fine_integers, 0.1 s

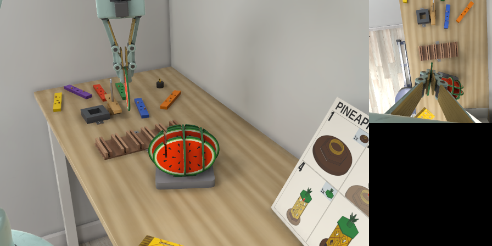R 690 -466 269, 2 0 -100, -26 -97 0, 4. Base. Camera -503 -76 737, 81 -38 -45, -44 -90 -2
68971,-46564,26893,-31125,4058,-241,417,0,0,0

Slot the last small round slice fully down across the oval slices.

64457,-48991,26852,-31003,5138,17,0,-13,1,0
